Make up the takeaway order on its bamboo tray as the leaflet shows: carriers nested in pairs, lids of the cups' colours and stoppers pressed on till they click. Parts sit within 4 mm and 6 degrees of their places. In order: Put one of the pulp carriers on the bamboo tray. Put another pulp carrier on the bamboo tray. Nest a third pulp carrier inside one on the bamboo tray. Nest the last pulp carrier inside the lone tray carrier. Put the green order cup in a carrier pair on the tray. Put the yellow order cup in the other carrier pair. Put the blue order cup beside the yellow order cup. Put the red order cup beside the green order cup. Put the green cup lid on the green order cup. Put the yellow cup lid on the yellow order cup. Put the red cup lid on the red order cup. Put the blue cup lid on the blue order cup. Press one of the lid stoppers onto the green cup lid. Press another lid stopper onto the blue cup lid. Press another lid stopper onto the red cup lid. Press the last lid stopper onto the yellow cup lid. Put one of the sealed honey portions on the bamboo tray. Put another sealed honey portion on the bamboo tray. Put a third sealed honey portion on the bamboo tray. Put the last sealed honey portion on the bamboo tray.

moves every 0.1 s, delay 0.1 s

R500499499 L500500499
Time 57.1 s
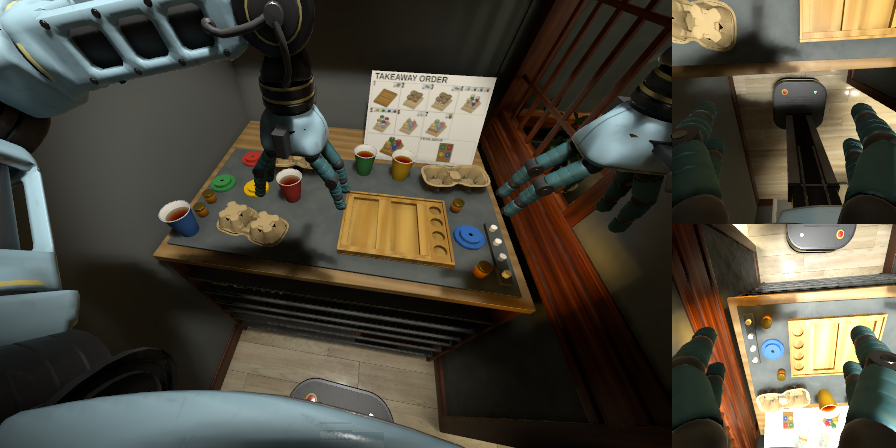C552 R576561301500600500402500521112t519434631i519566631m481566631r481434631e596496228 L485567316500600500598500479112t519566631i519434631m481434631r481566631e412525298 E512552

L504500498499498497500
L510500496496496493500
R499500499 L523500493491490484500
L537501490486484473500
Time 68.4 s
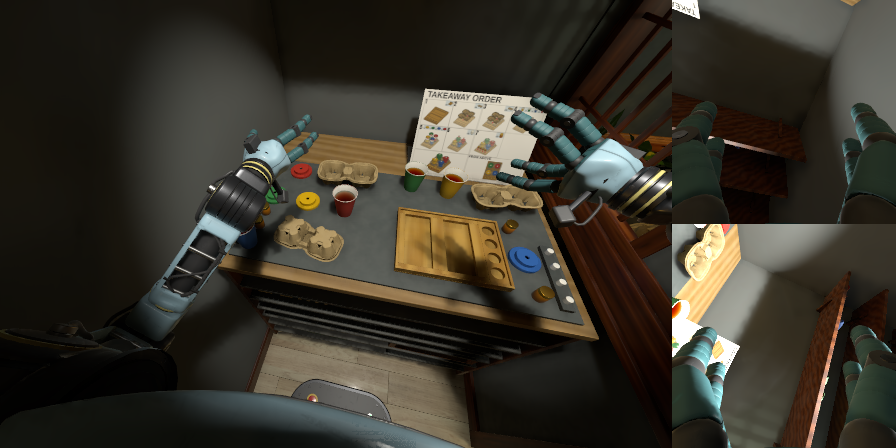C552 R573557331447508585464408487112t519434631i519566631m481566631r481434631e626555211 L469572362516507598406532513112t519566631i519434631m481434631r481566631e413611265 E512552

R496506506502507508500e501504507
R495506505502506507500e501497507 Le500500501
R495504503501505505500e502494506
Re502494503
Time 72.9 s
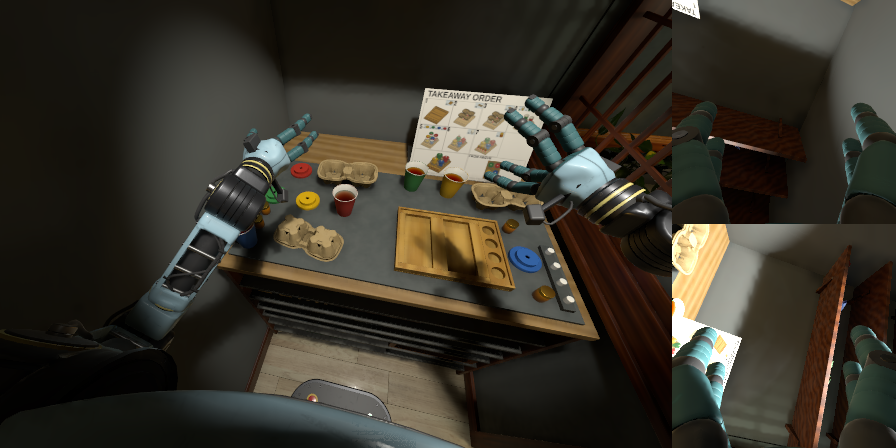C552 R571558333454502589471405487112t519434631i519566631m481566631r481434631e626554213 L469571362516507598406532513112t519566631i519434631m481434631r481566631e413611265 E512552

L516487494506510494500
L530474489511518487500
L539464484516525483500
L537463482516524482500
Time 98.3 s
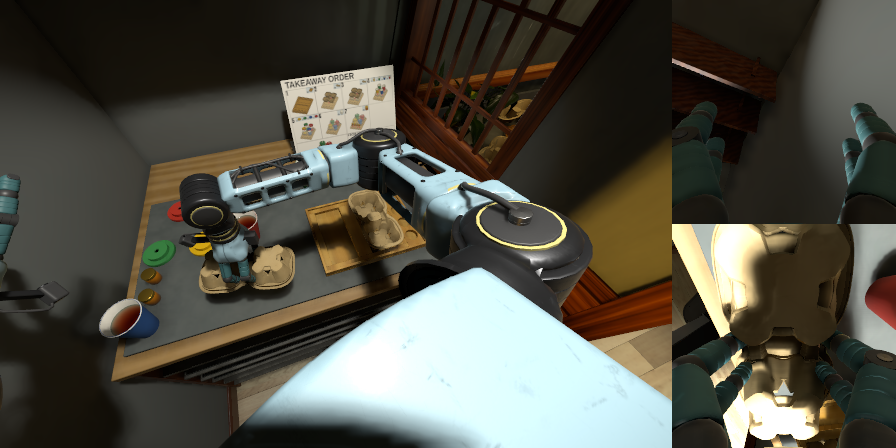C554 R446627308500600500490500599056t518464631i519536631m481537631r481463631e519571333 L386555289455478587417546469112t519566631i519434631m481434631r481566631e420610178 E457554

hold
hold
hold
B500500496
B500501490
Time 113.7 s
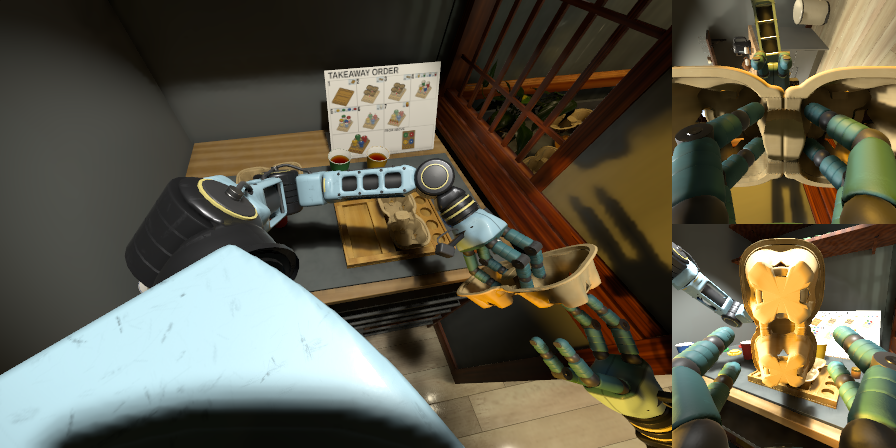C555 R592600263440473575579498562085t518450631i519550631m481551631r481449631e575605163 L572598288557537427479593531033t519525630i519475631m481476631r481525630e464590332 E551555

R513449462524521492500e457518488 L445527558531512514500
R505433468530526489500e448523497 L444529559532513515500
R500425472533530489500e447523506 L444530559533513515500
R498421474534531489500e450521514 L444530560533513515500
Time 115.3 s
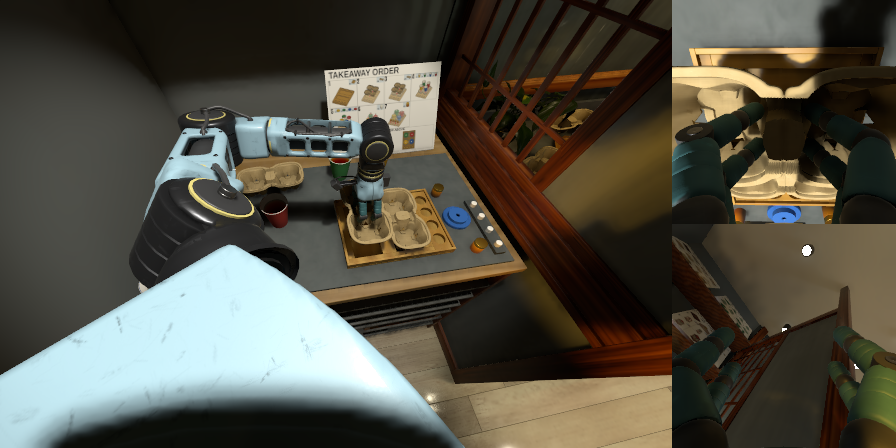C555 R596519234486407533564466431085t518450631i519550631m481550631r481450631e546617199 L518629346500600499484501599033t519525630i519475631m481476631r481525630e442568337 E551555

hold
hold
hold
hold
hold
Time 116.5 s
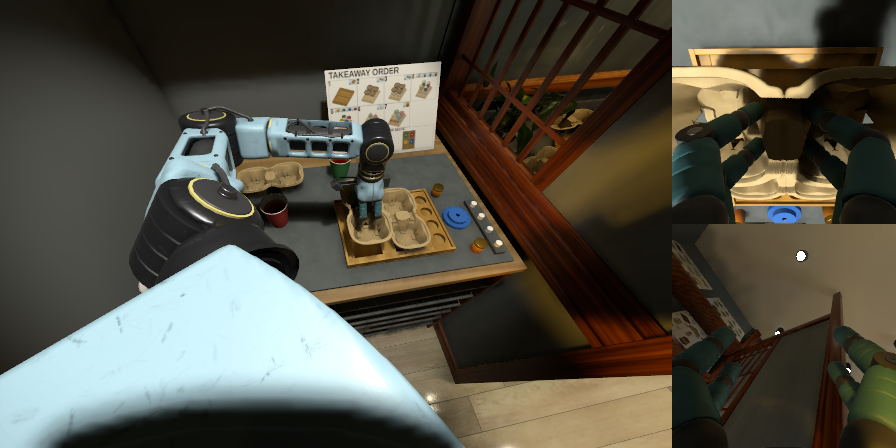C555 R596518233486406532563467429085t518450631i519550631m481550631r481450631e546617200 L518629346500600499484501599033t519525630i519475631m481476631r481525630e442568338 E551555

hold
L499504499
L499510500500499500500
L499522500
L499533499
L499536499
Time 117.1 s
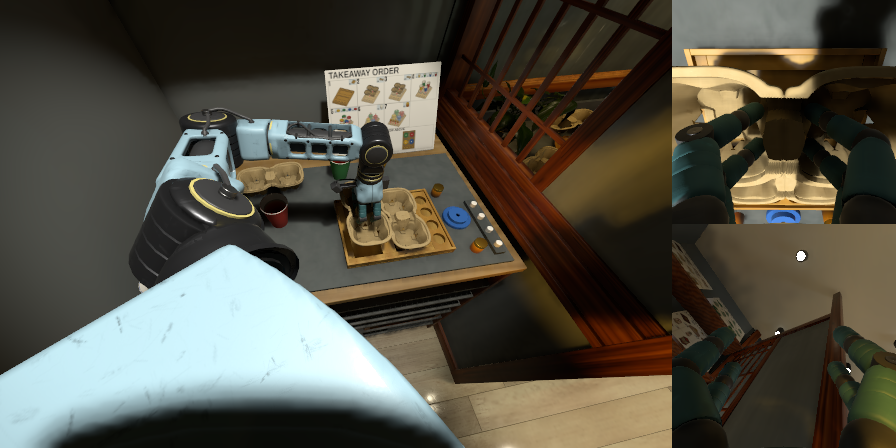C555 R596518233486406532563467429085t518450631i519550631m481550631r481450631e546617200 L518633346500600499483501599033t519525630i519475631m481476631r481525630e442570337 E551555

L500531498
L499523498
L499515498
hold
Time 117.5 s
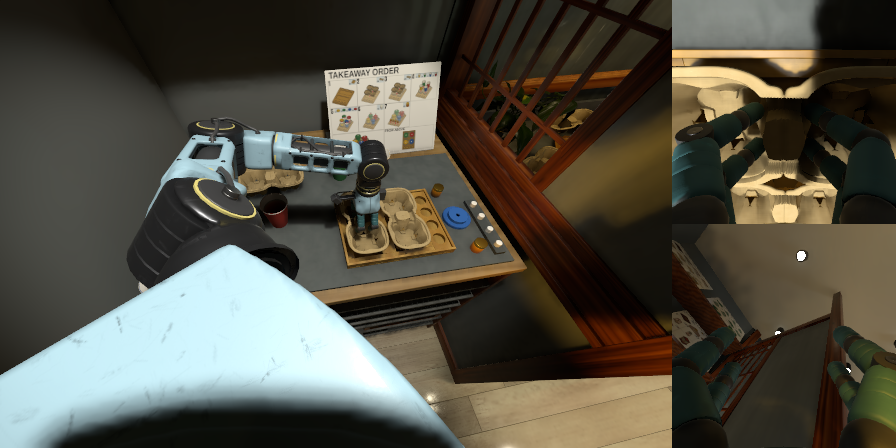C555 R596518233486406532563467429085t518450631i519550631m481550631r481450631e546617200 L517643346500600499483501599033t519525630i519475631m481476631r481525630e443573337 E551555

L500504499500500500500t500494499i500510497m500509497r500491497
L500501499t500497500i500504499m500504499r500496499
Lt500501500i500499500m500499500r500501500
Lt500502500i500497500m500497500r500503500
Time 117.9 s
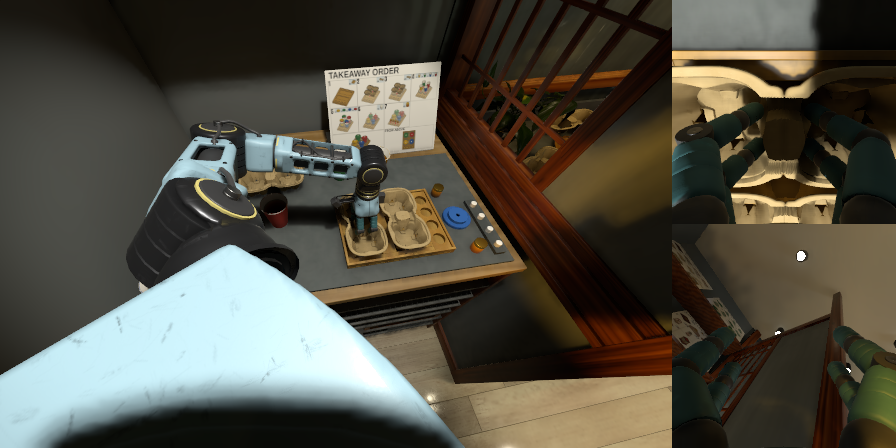C555 R596518233486406532563467429085t518450631i519550631m481550631r481450631e546617200 L517645346500600499483501599034t519525631i519475631m481475630r481525630e444573336 E551555

Lt500504500i500496500m500496500r500505500
Lt500507500i500493500m500493500r500507500
hold
Li500496500
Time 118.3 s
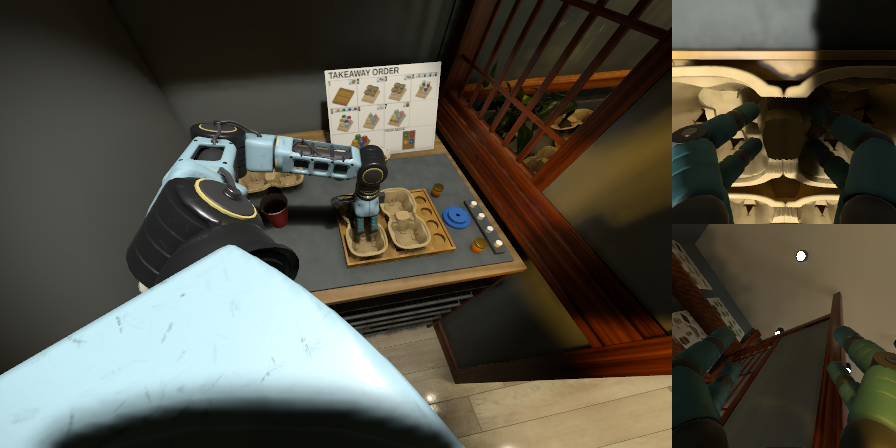C555 R596518233486406532563467429085t518450631i519550631m481550631r481450631e546617200 L517645346500600499483501599047t519532631i519469631m481469631r481531630e443573336 E551555

hold
Lr500501501
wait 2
L500490499
L500480499t500503501i500497501m500497501r500503500
L499465499
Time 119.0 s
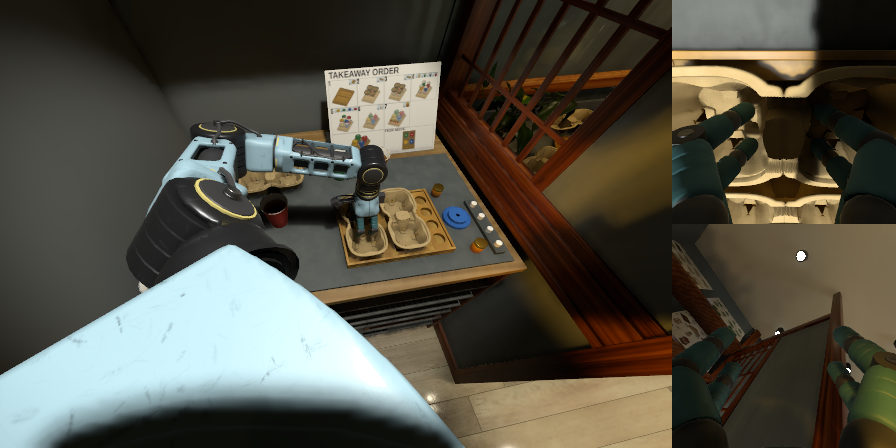C555 R596518233486406532563467429085t518450631i519550631m481550631r481450631e546617200 L518644346500600499483501599049t519533631i519467631m481467631r481533631e443572337 E551555

L495455501500498500500i500497500m500497500
L481457510500489500500t500501500
L464465521500478500500
L445478533500467501500
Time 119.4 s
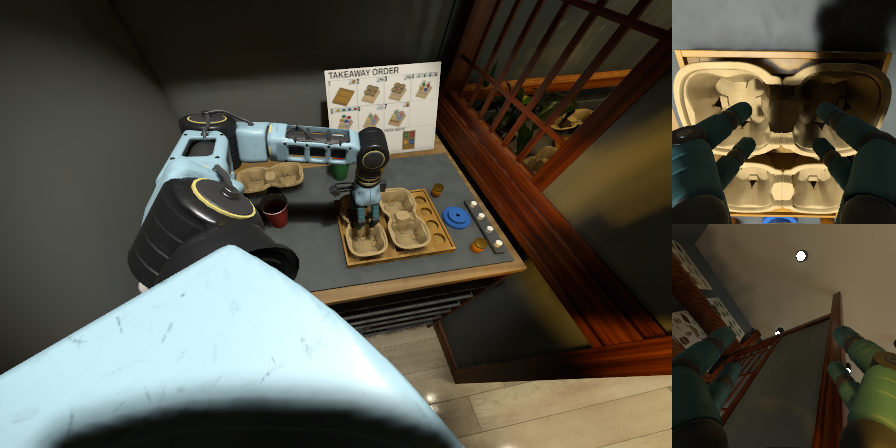C555 R596518233486406531563467429085t518450631i519550631m481550631r481450631e546617200 L514631348500600499477501597055t519536631i519464631m481464631r481536631e437565337 E551555

L432487541500459501500
L425493546500455500500
L422495547500453500500
L421496548501453501500
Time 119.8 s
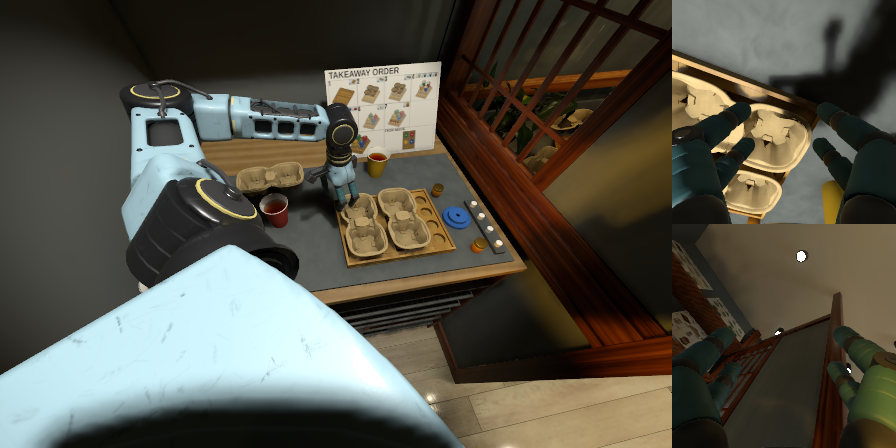C555 R596518233486406532563467429085t518450631i519550631m481550631r481450631e547617200 L494627361501600499438501579056t519536631i519464631m481464631r481536631e425549331 E551555

L421496548501453501500
L421496548501452501500
L421496548501452501500e490487489
L423497546501454501500
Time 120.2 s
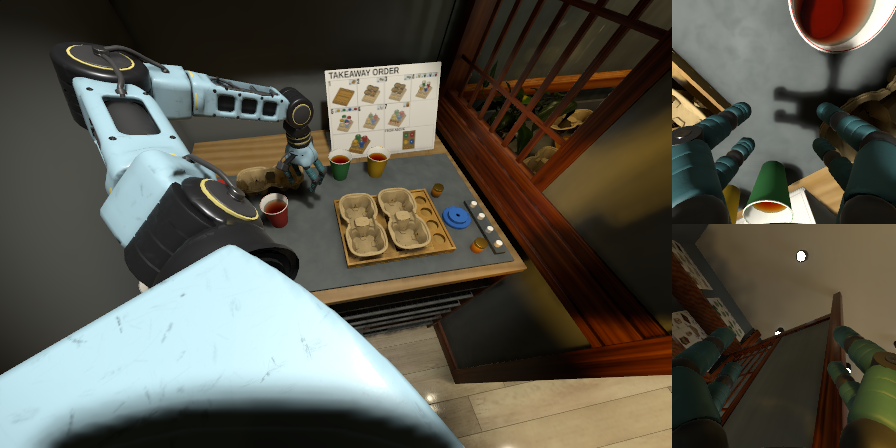C555 R597518233486406532563467429085t518450631i519550631m481550631r481450631e547617200 L469627376501600499407501537056t519536631i519464631m481464631r481536631e420539326 E551555

L428497543501457501500
L441498534501465501500
L458498524501475501500
L476498513501485501500
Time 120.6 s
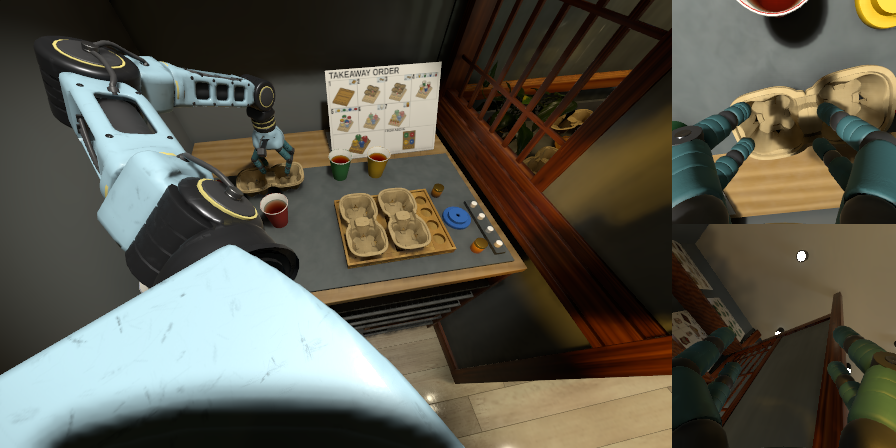C555 R597518233486406532563467430085t518450631i519550631m481550631r481450631e547617200 L447626389501600499400501492056t519536631i519464631m481464631r481536631e420540325 E551555

hold
hold
hold
hold
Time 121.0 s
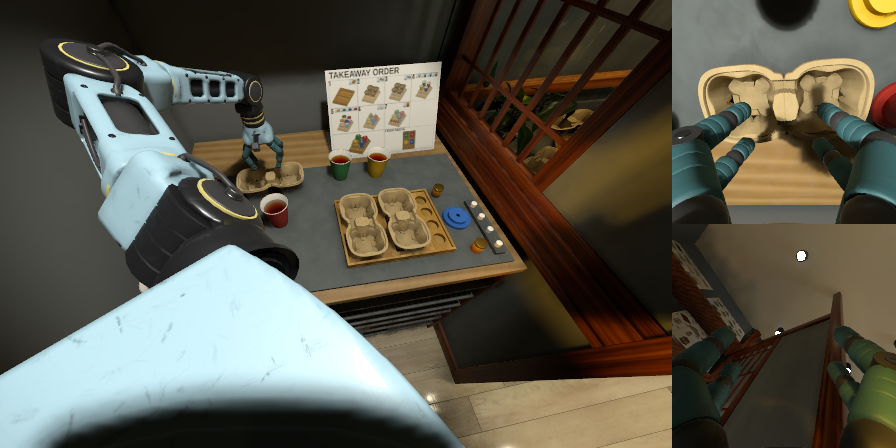C555 R597518233486406532563467429085t518450631i519550631m481550631r481450631e547617200 L443626392500600500401500483056t519536631i519464631m481464631r481536631e420540325 E551555

L499506500500497500500
L499515502500494500500
L499528502500494500500
L499539501500495500500
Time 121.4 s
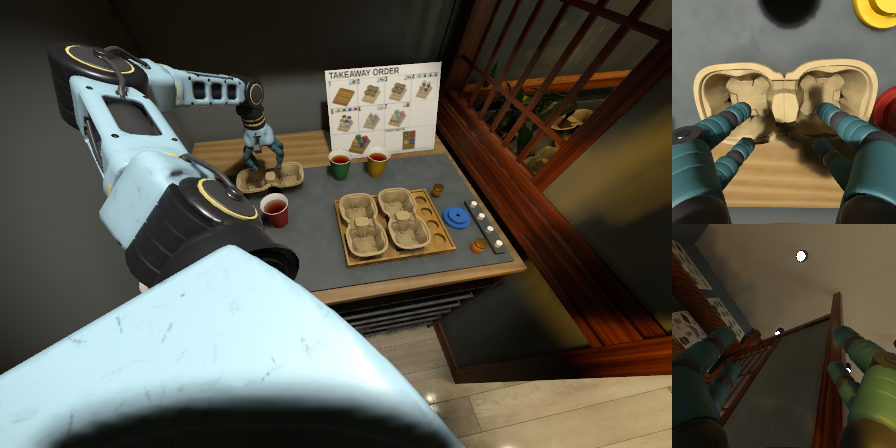C555 R597518233486406532563467429085t518450631i519550631m481550631r481450631e547617200 L443630393500600500402500479056t519536631i519464631m481464631r481536631e421543327 E551555

L499541500
L500537499
L500527498
L500518498
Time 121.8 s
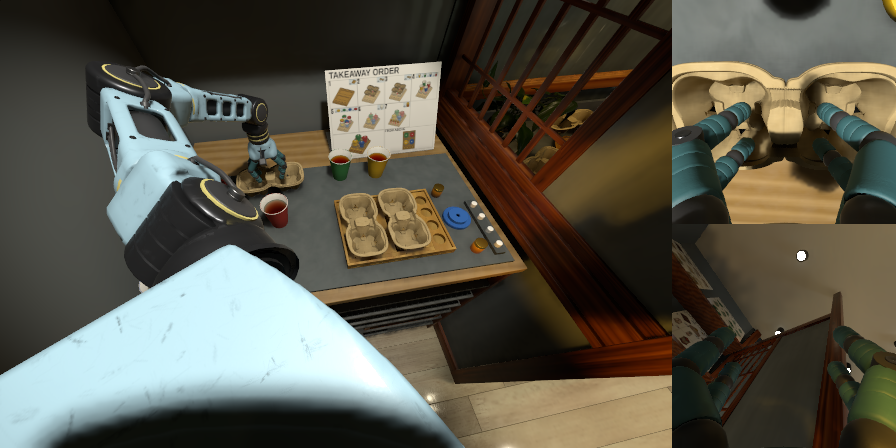C555 R597518233486406532563467429085t518450631i519550631m481550631r481450631e547617200 L443642393500600499403500477056t519536631i519464631m481464631r481536631e423549329 E551555

hold
hold
L500501499
Lt500494500i500506500m500506500r500494500
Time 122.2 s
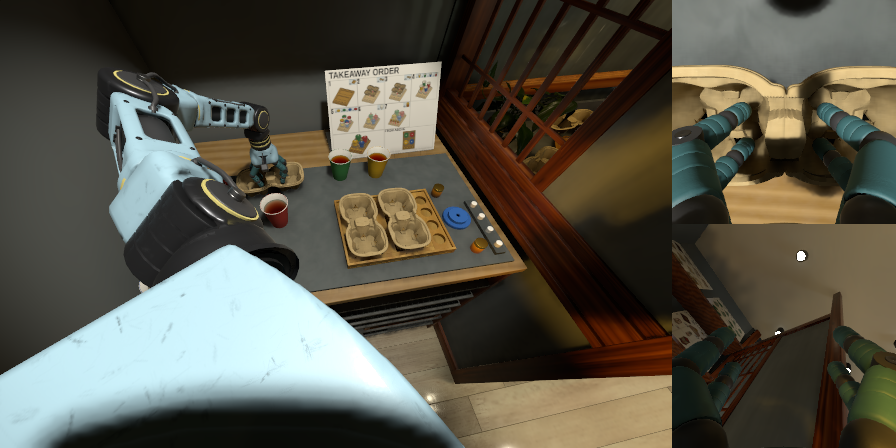C555 R597518233486406532563467429085t518450631i519550631m481550631r481450631e547617200 L443645393500600500403500477056t519536631i519464631m481464631r481536631e424550330 E551555

Lt500488500i500512500m500512500r500488500
Lt500488500i500512500m500512500r500488500
Lt500488500i500512500m500512500r500488500
Lt500497499i500503499m500503499r500497499
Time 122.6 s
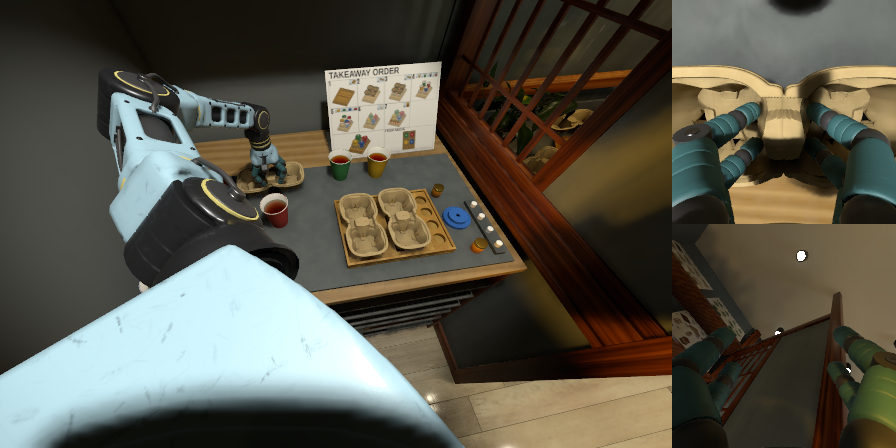C555 R597518233486406532563467429085t518450631i519550631m481550631r481450631e547617200 L443645393500600500403500477034t519525632i519474631m481474631r481525631e424550330 E551555

Lt500495498i500507498m500506498r500493498
Lt500492497i500512496m500511496r500489496
Li500513496m500513496r500487496
Lm500512497r500488497
hold
Li500512497
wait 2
L499490499
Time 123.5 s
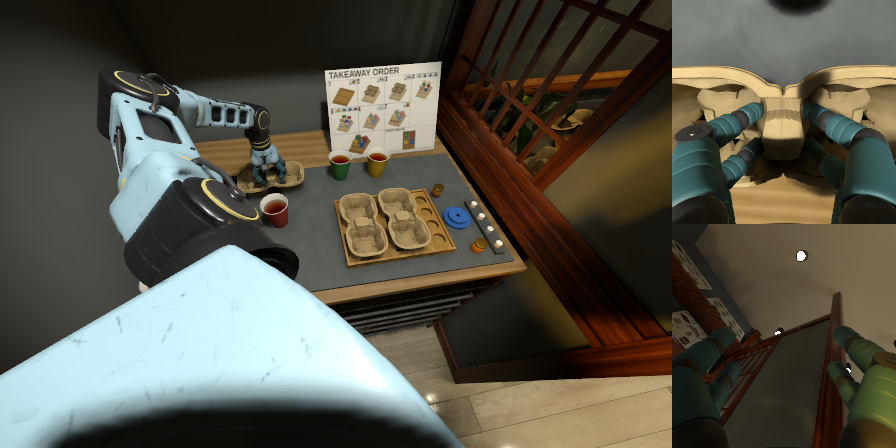C555 R597518233486406532563467429085t518450631i519550631m481550631r481450631e547617200 L443645393500600500403500477032t519524631i519475630m481475630r481524631e424550330 E551555

L500479498
L500458499
L501441498
L504432495500498500500
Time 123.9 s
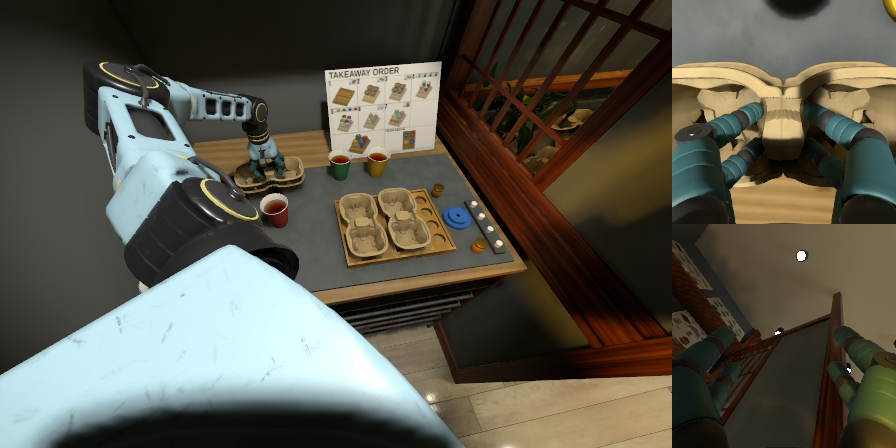C555 R597518233486406531563467429085t518450631i519550631m481550631r481450631e547617200 L443635393500600500403500477032t519524631i519475630m481475630r481524631e422545328 E551555

L512435490500493500500
L530449479500483500500
L548467468499472500500
L563484458499464500500
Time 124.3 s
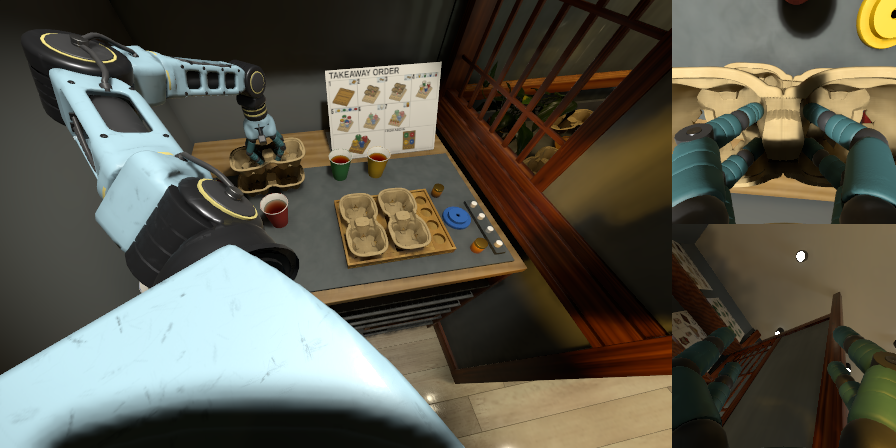C555 R597518233486406531563467429085t518450631i519550631m481550631r481450631e547617200 L450618388500600501407500462032t519524631i519475630m481475630r481524631e419536323 E551555

L572496453499459500500
L575503450500457500500
L577507449500456499500
L577508448500455499500
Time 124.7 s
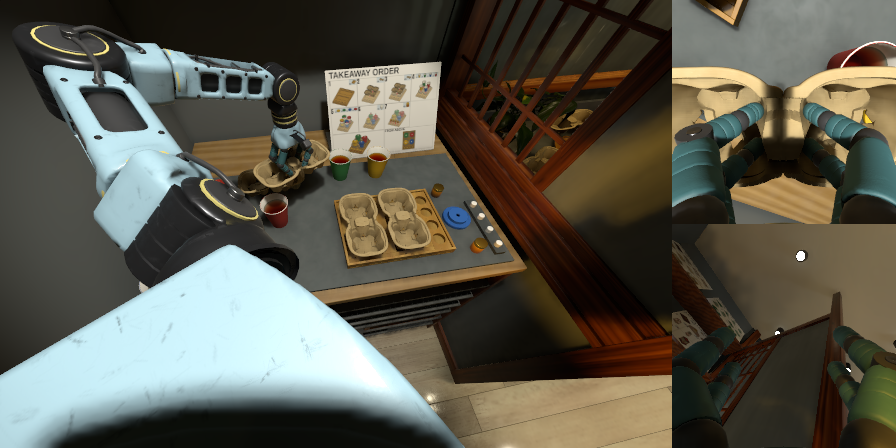C555 R597518233486406531563467429085t518450631i519550631m481550631r481450631e547617200 L473617374499600500433499425032t519524631i519475630m481475630r481524631e420537325 E551555

L577509448500455499500
L577508448500455499500
L576509449501456499500
L573512452501457499500
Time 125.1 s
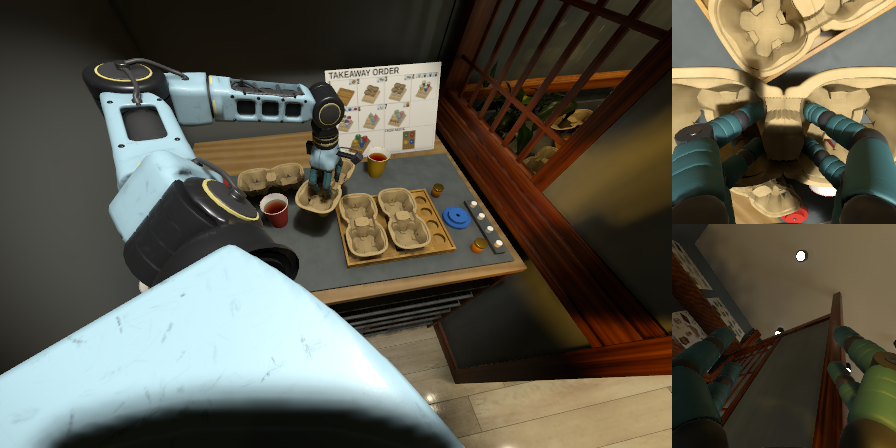C555 R597518233486406531563467429085t518450631i519550631m481550631r481450631e547617200 L495620360499600500470499404032t519524631i519475630m481475630r481524631e425547331 E551555

L567515456501461499500
L552518466501470498500
L534518476501480499500
L517514486
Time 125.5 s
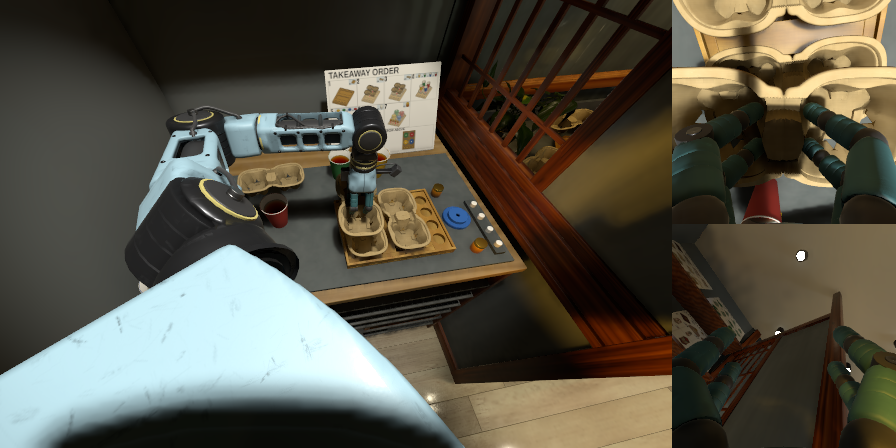C555 R596518233486406532563467429085t518450631i519550631m481550631r481450631e546617200 L515626347499600500512500401032t519524631i519475630m481475630r481524631e440570336 E551555

hold
L502503497500498499500
Le501497501
hold
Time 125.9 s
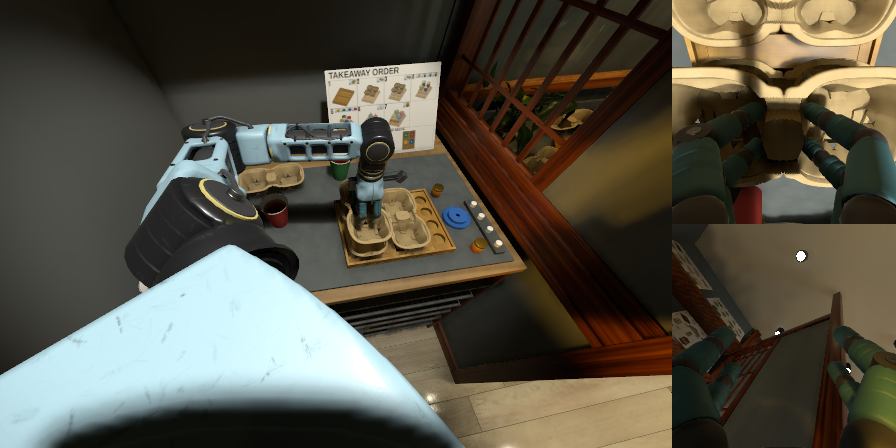C555 R596518233486406532563467429085t518450631i519550631m481550631r481450631e546617200 L518628346500600500516500401032t519524631i519475630m481475630r481524631e442572336 E551555

hold
hold
hold
L499505499
L499513499
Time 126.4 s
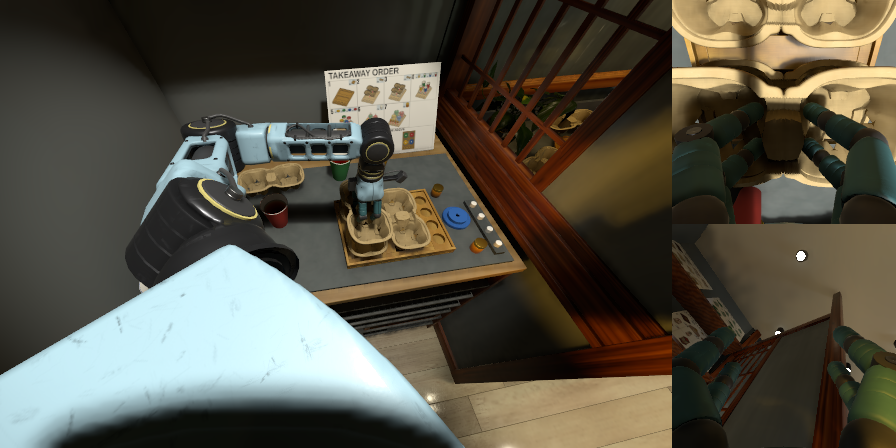C555 R596518233486406532563467429085t518450631i519550631m481550631r481450631e546617200 L518629346500600500517500401032t519524631i519475630m481475630r481524631e442571336 E551555

L499525499500501499500
L499534499
L500534499
L500528499
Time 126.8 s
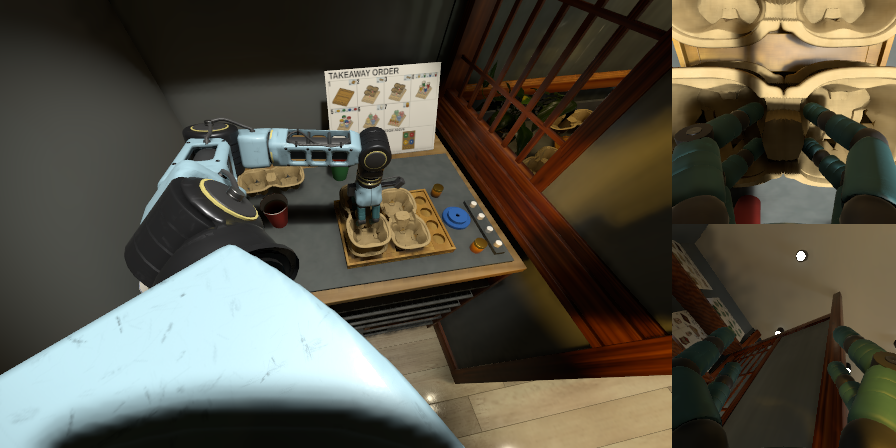C555 R596518233486406532563467429085t518450631i519550631m481550631r481450631e546617200 L517637346500600500516500401032t519524631i519475630m481475630r481524631e442574336 E551555

L500519498
L499512498
L499506498
L500503499t500494499i500509498m500509498r500491498
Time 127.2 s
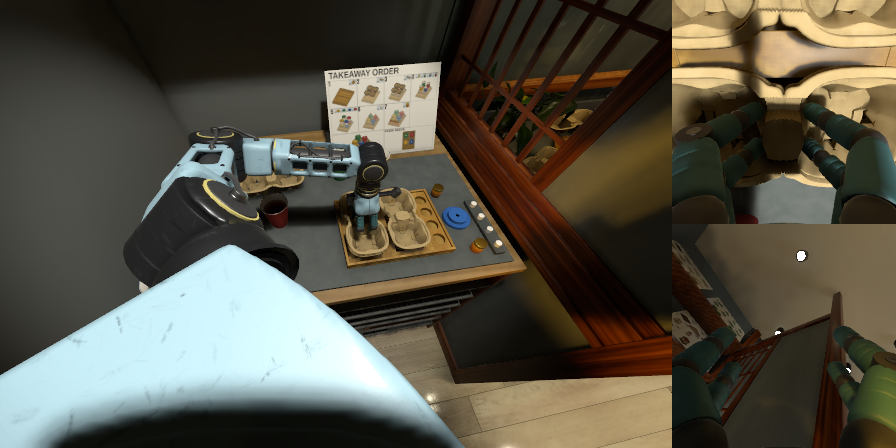C555 R596518233486406532563467429085t518450631i519550631m481550631r481450631e546617200 L517643346500600500516500401032t519524631i519475630m481475630r481524631e442576335 E551555

Lt500498499i500503499m500503499r500497499
Lt500501500i500499500m500499500r500501500
L500499499t500503500i500497500m500497500r500503500
Lt500505500i500495500m500495500r500505500
Lt500509500i500492500m500492500r500508500
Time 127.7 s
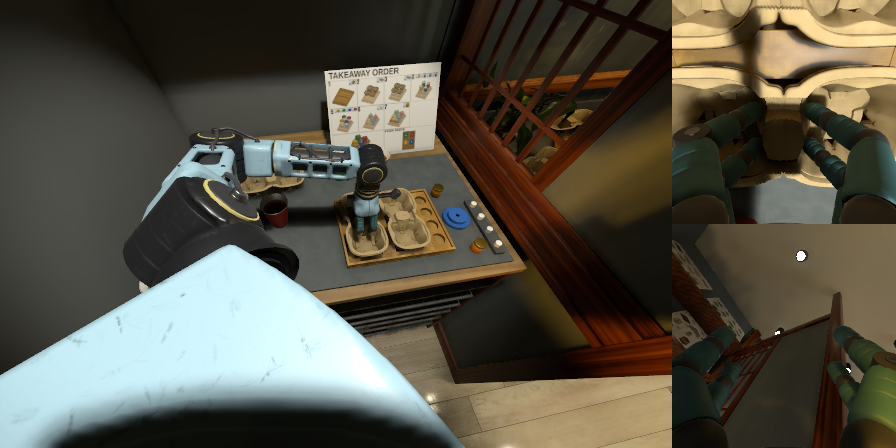C555 R596518233486406532563467429085t518450631i519550631m481550631r481450631e546617200 L518644346501600500516500401037t519526631i519473631m481473630r481526631e442576335 E551555

Lt500507500i500494500m500494500
Lt500504500i500497500r500504500
hold
hold
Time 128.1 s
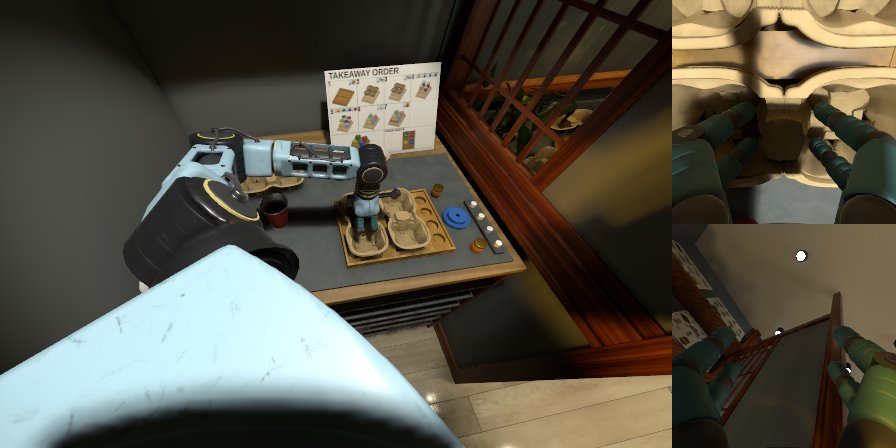C555 R596518233486406532563467429085t518450631i519550631m481550631r481450631e546617200 L518644346501600500516500401050t519533631i519467631m481467630r481533631e442576335 E551555

L500490499
L499480499t500503500i500497500m500497500r500503500
L499465499
L495455501500502501500r500503500
L481458510500510501500
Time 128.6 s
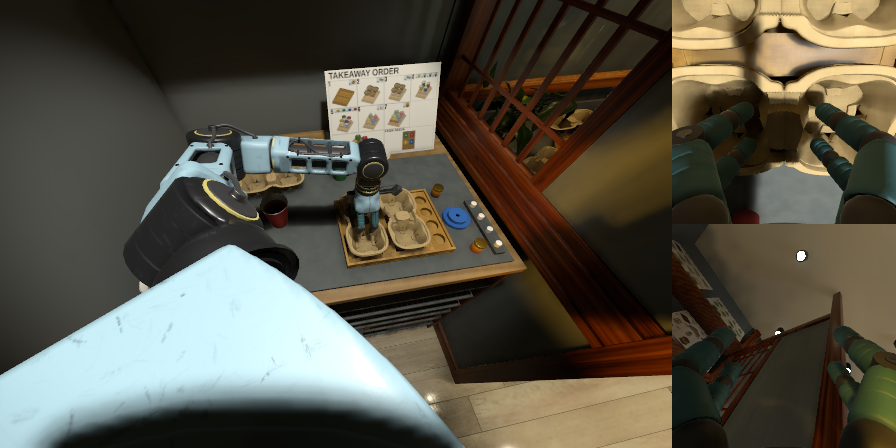C555 R596518233486406532563467429085t518450631i519550631m481550631r481450631e546617200 L517637346501600500516500401054t519536631i519465630m481465630r481535631e441573336 E551555

L464466522500520501500
L445480533500531501500
L432489541500539501500
L425495546500543500500
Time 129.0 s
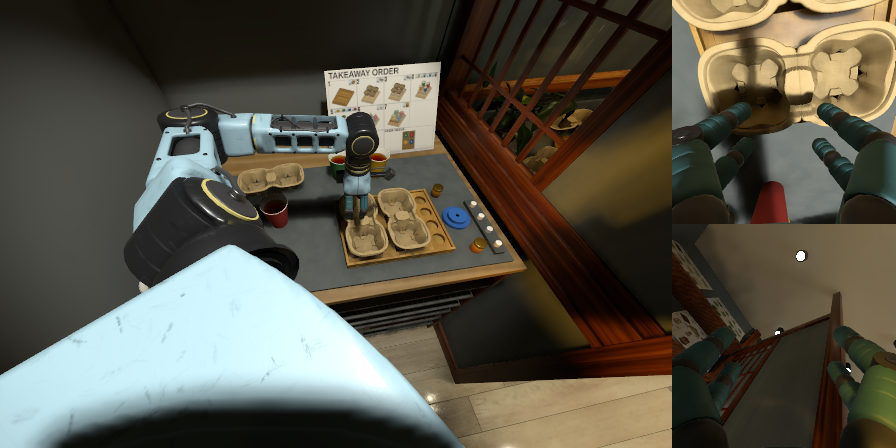C555 R596518233486406532563467429085t518450631i519550631m481550631r481450631e546617200 L506627353500600500493500400055t519536631i519464630m481464630r481536631e430558334 E551555

L423497548500544500500
L422498549500545501500e480453482
L422498549500545501500e485467484
L421499549500545501500
